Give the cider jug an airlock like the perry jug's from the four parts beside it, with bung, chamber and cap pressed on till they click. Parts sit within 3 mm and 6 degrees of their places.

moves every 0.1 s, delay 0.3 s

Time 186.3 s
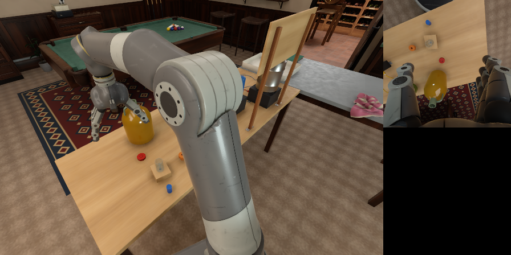C542 R433611380500600500407500462152t500408676i530590678m500590678r470590678e500534309

hold
R500498500
R500495500e500495500
R500490500e500489500
R501485500e500484500
R501481500e500481500
R500477500e500479500
R500474500e500479500
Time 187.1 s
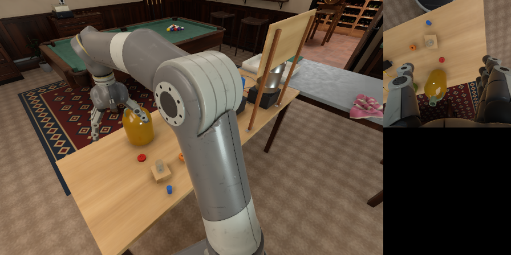C542 R433611380500600500407500462152t500408676i530590678m500590678r470590678e500534309

R500476500e500480500
R500479500e500480500
R500480500e500480500
R500481500e500480500
R500480500e500480500
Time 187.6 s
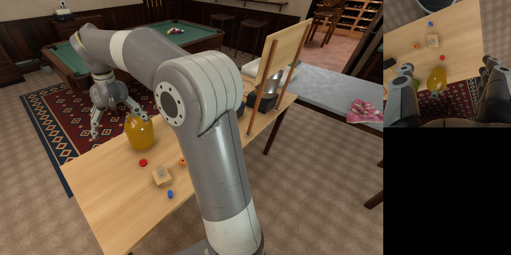C542 R433609380500600500407500462152t500408676i530590678m500590678r470590678e500534309

R500481500e500480500
R500480500e500480500
R500479500e500480500
R500480500e500480500
R500480500e500480500
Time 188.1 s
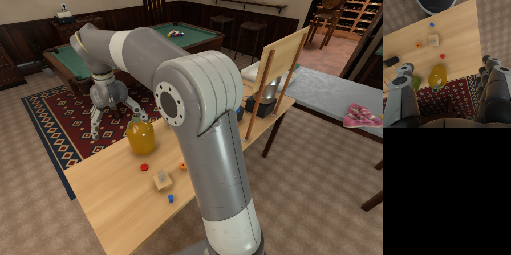C542 R433609380500600500407500462152t500408676i530590678m500590678r470590678e500534309

R500480500e500480500
R500480500e500480500
R501481500e500480500
R501482500e500480500
R500480500e500480500
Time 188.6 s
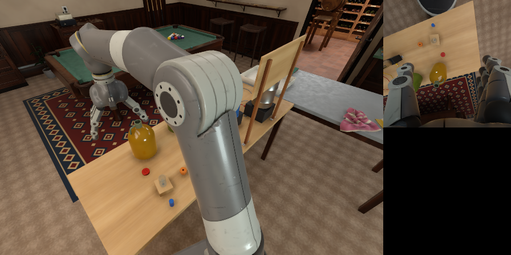C542 R433609380500600500407500462152t500408676i530590678m500590678r470590678e500534309

R500479500e500480500
R500480500e500480500
R500481500e500480500
R500485500e500480500
R500490500e500484500
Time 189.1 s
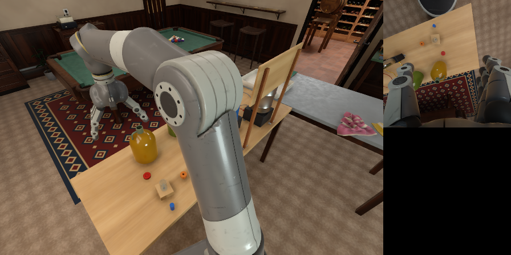C542 R433609380500600500407500462152t500408676i530590678m500590678r470590678e500534309

R500495500e500492500
hold
hold
hold
hold
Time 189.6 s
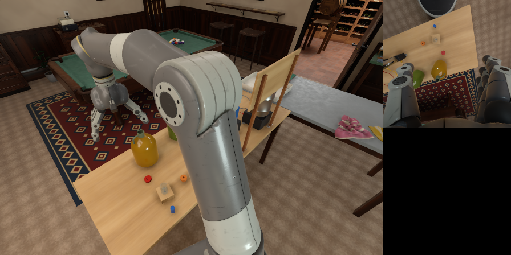C542 R433612380500600500407500462152t500408676i530590678m500590678r470590678e500534309

hold
B505500500
B517500500
B533500501
B545500501
B550500501
B549500501
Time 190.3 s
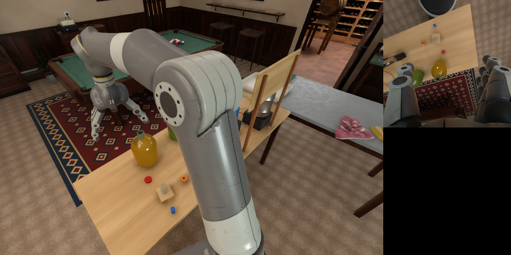C541 R433611381500600501407500462152t500408676i530590678m500590678r470590678e499534312

B543500501
B531500500
B515500500
hold
hold
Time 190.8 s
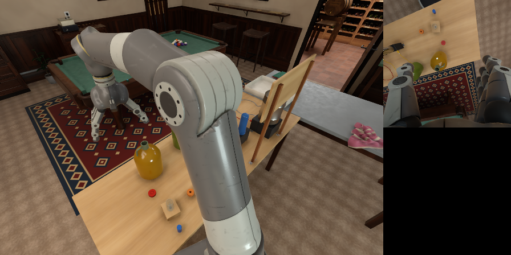C542 R433611380500600500407500462152t500408676i530590678m500590678r470590678e500534309

hold
hold
hold
R501499499
hold
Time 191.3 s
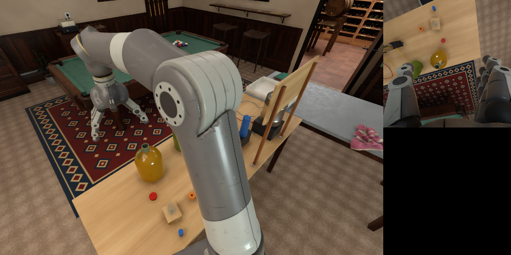C542 R433611380500600500407500462152t500408676i530590678m500590678r470590678e500534309

hold
hold
Ri500502499r500502499
Ri500509496r500509496
Ri500517491r500517491
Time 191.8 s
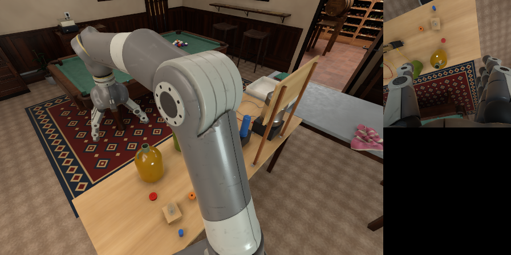C542 R433611380500600500407500462152t500408676i530590678m500590678r470590678e500534309

Ri500523488r500523488
Ri500520488r500520488
Ri500516489r500516489
Ri500511491r500511491
Ri500510491r500510491
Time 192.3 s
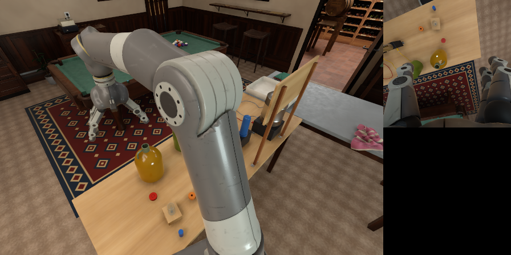C542 R433611380500600500407500462152t500407676i530610669m500590678r470610669e500534309

hold
R504501500t500507500i500504496m500494500r500504496
R512503500t500512500i500503497m500488500r500503497
R522508500500501500500t500511500
R530519500500502500500t500510499m500490499
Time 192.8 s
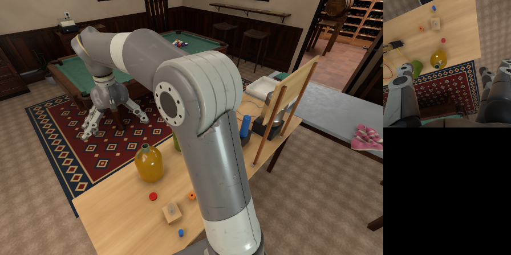C542 R433611380500600500407500462152t500407676i530622660m500590678r470622660e501533308

R534530500500504500500t500508499m500489499
R533538500500506500500t500507500m500489500
R532543500500507500500t500506500m500488500
R530546500500508500500t500507500m500487500
R527546500500509500500t500507500m500488500
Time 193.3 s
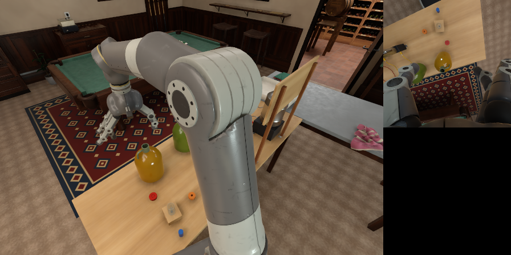C542 R447622380500600500406500467125t500423676i530621660m500572678r470621660e507531304

R525547500500510500500t500508499m500488500
R524548500501510500500t500508499m500488500
R524549500501510500500t500509500m500488500
R524549500500509500500t500509500m500495500
R523549500500509500500t500510500m500495500
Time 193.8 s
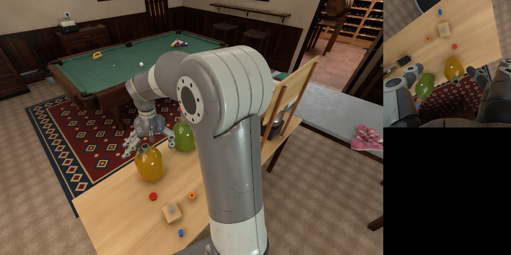C542 R463648380500600499401500484099t500433676i530621660m500555678r470621660e508532307

R521549500501510500500t500510500m500497500
R522549500501510500500t500510500
R522549500501509500500t500511500
R522550501501509500500t500504500i500503497m500491499r500503497
R521550500500510501500i500504496m500499500r500504496
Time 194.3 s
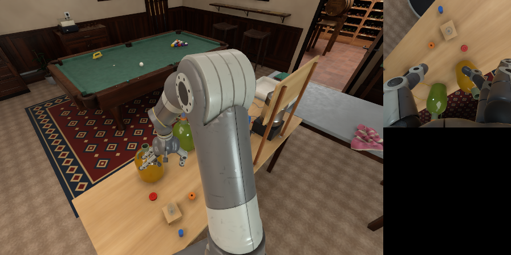C542 R475676380501600500400501503076t500445676i530621660m500545678r470621660e506537320

R520550500500510501500t500504500i500504497m500495500r500504497
R521550500501509500500t500503500i500505496m500504501r500505496
R521550500501508500500m500503500
R520549500501506500500
R520548500501505500500
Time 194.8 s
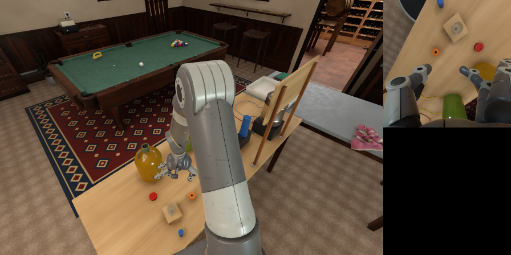C542 R487704380500600499402500522065t500452676i530622660m500540678r470622660e504550337

R518543500
R514534500501501500500
R509523501
R505513500
R503506500
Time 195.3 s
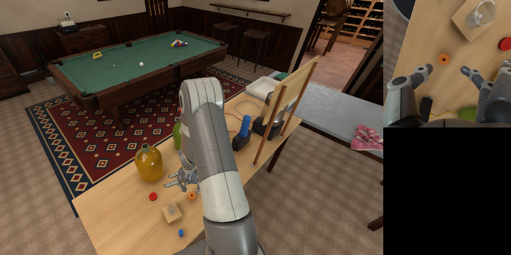C542 R498730380500600499405500531066t500454676i530623658m500543678r470623658e505567353

R501502500
hold
hold
hold
hold
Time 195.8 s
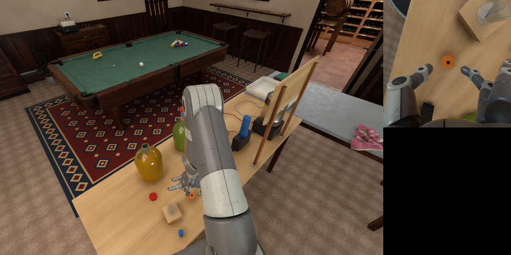C542 R500735380500600500405500531066t500454676i530623658m500543678r470623658e506571355

R499509500
R498518501t500507499i500500499m500490499r500500499
R498521501t500503500i500501499m500497500r500501499
R499519500t500508499i500501499m500489499r500501499
R500514499t500517496i500499500m500476494r500499500
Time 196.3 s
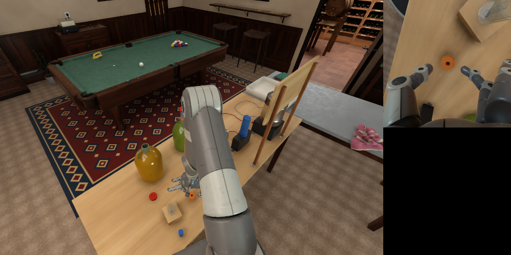C542 R500739380500600500405500531064t500455676i530623659m500542678r470623659e505574357

R500509500t500501500i500505496m500501500r500505496
R500505500
R500502500t500493502i500503497m500515503r500503497
Ri500504496m500507501r500504496
Rm500502501
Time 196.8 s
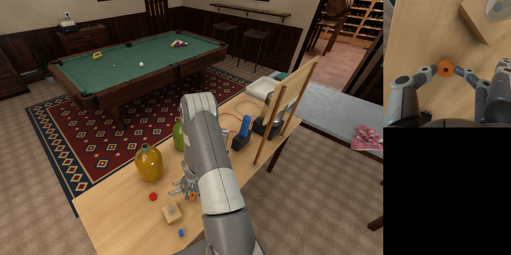C542 R499746380500600500405500531047t500463675i530621660m500533677r470621660e504580360

Rt500504500i500505496m500496500
Rt500512500m500488500r500505496
Rt500512500m500488500
Rt500504499m500495499r500503497
Rt500512497i500498502m500483495r500499501
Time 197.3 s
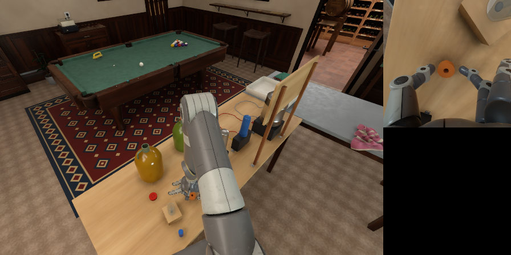C542 R499746380500600500405500531051t500462676i530623659m500536678r470621660e504580360

Rt500520493i500494505m500469488r500494505
R500499500t500526491i500493506m500462484r500493506
R500492500t500526490i500492506r500492506
R500485500i500492506r500492506
R500479499t500524491i500492506m500465485r500492506
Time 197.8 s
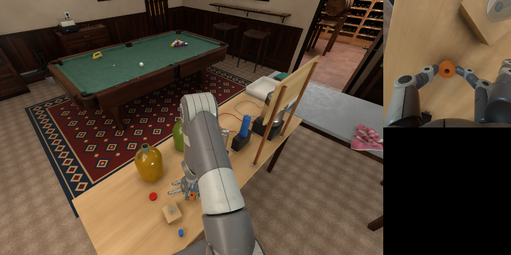C542 R499746380500600500405500531035t500469675i530620661m500527677r470620661e504580360

R499475500t500523492i500492505m500466486r500492505
R497467502i500492505r500492505
R495459504i500492505r500492505
R491453506i500492505r500492505e500465474
R488452508e499467472
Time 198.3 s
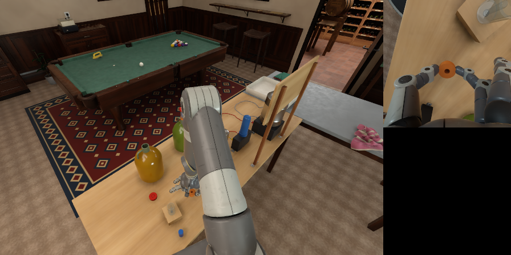C542 R499733380500600500405500531035t500470675i530608670m500528677r470607670e505569354

R485452510m500467487r500496502e499470472
R484453511i500498501e498474473
R482454513t500522493
R479456515r500499500
R476458517
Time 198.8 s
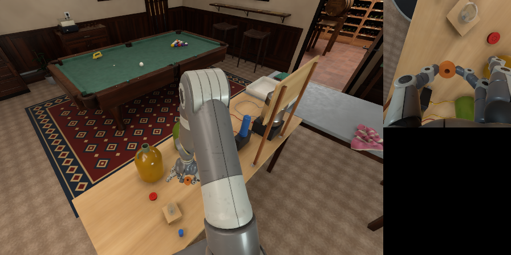C542 R492707385500600501405500531035t500470675i530600674m500528677r470599675e505551339

R473459518i500499500m500468487r500498501
R471462520t500521493r500497501
R468466522
R466471524i500497501m500469488
R464475525
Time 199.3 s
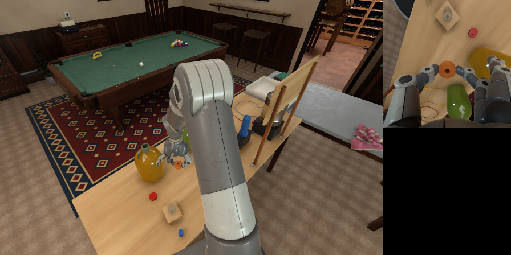C542 R479683395500600500405500531035t500470675i530598675m500528677r470597675e503544329

R462480526
R460485528
R458492529
R458497529t500520493i500499500r500499500
R460502527
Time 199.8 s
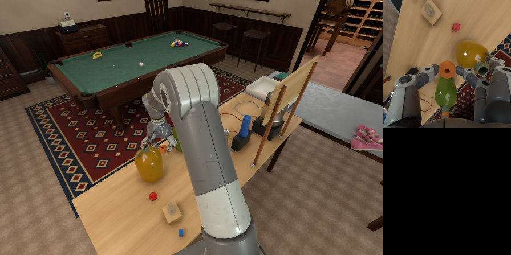C542 R458670409501600500405501531035t500470675i530596676m500528677r470595676e495550333

R465505524
R473506519
R481505513
R489503508
R494501504
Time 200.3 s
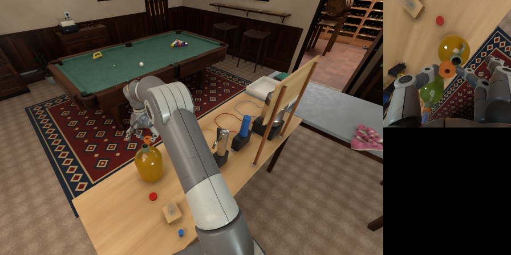C542 R438671423501600499405501531035t500470675i530595676m500528677r470594676e484566343

hold
hold
hold
hold
hold
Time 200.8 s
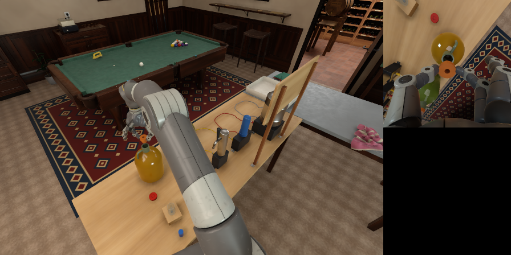C542 R434672425500600500405500531035t500470675i530595676m500528677r470594676e482569345

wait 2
R499508500500500501500
R499515499501500501500
R499518499
R499516499501500501500
R500514500
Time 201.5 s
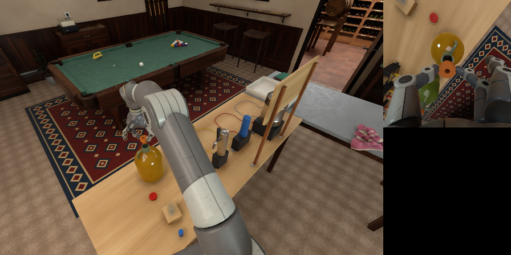C542 R434676425500600501405499531035t500470675i530595676m500528677r470594676e482570346

R501512500
R500511500
R499510500
R500509500
R500507500
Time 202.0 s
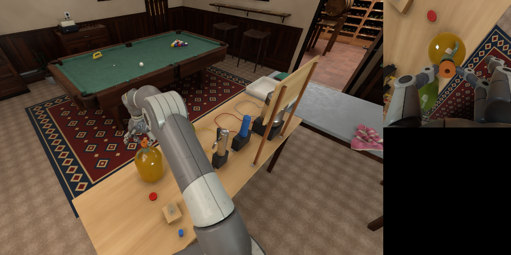C542 R434683425499600501405498531035t500470675i530595676m500528677r470594676e481573347

R500506500
R500508500
R500510500
R500512500
R500514500t500521493m500468487
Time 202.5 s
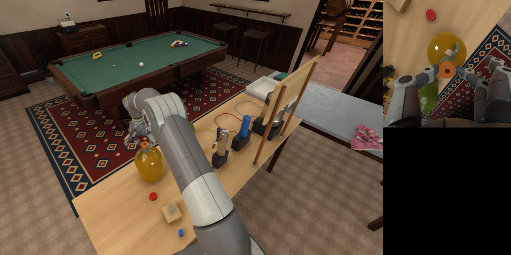C542 R434686425499600502405498531035t500470675i530595676m500528677r470594676e481574348

R500516500t500522493m500466487
Rt500524492m500464485
Rt500525491m500463484
hold
hold
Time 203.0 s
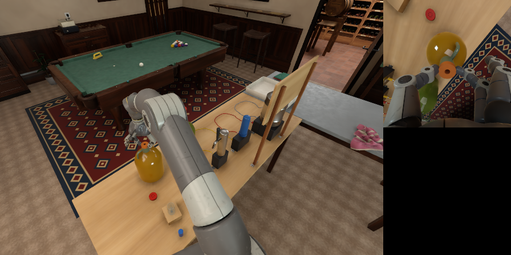C541 R433687426499600502405498531034t500470674i530595676m500528677r470594676e480574349

Rm500462484
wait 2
R500511500
R500506500
R500503500
R500500500
R500498501
R500498501
hold
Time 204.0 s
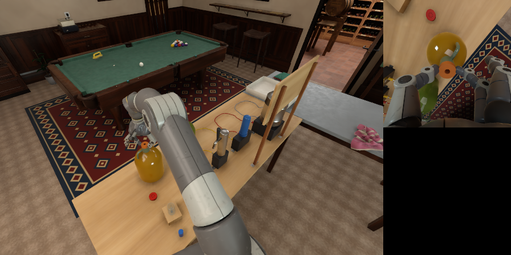C542 R434686425499600502405498531034t500470675i530595676m500528677r470594676e481574348

R500498500
Rm500463484
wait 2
Rt500513497m500481494
Rt500500499m500499500
Rt500499500m500501500
Rt500498500m500502500
R501499500t500498500m500503500
Rt500498500i500502499r500502499
hold
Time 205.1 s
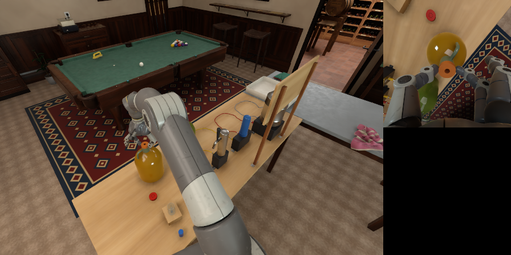C542 R434686425499600502405498531039t500468675i530595676m500530678r470594676e481574348

Ri500510495m500501500r500510495
Rt500498500i500519490m500502500r500519490
Ri500520488r500518490
Ri500516489r500515490
R500500500i500512491r500513490
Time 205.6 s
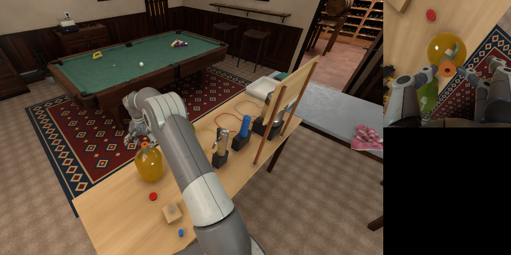C542 R434686425499600502405498531044t500466675i530604672m500533678r470603672e481573348

Ri500509493
R500495500t500491500m500509500r500507494
R500487500
R500481498i500501499
R501478493i500502498r500501499
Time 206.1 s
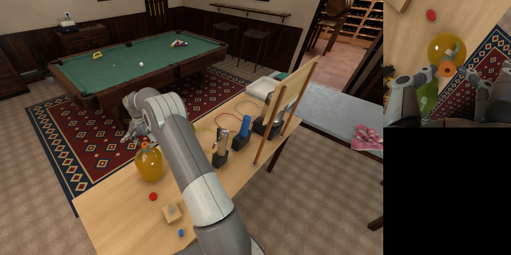C542 R434685425499600501405498531048t500463675i530624658m500535678r470623658e481573347

R502481483
R504485469t500499501
R508492458
R512499452i500503497
R515508452499500499500
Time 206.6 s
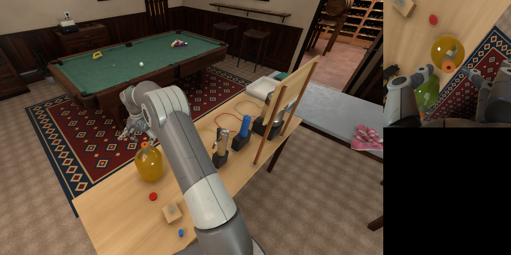C542 R435675417499600502405498531063t500456675i530623659m500542678r470624657e484563340

R517515455
R519521458
R522525461
R524528464e501493492
R525531468499500499500
